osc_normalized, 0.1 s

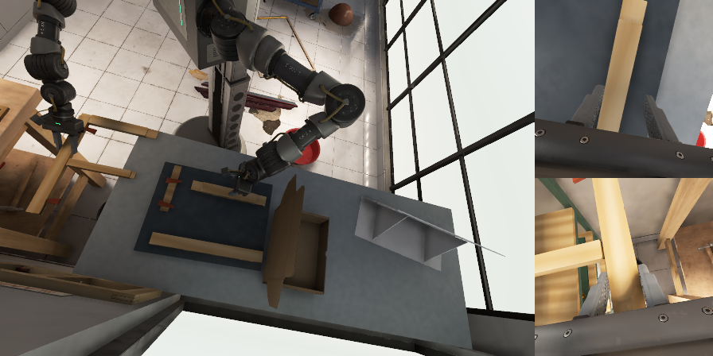R 641 100 869, 41 44 -80, 73 -68 0, 40. L 200 552 933, 22 -22 -95, -69 -72 0, 54. Base. Camera 441 793 1803, -39 -21 -90, -80 56 21

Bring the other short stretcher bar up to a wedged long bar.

[0.000, 0.000, 0.000, 0.000, 0.000, 0.000, 1.00, -0.017, 0.035, -0.027, 0.000, 0.000, 0.000, 0.01, 0.000, 0.000, 0.000]
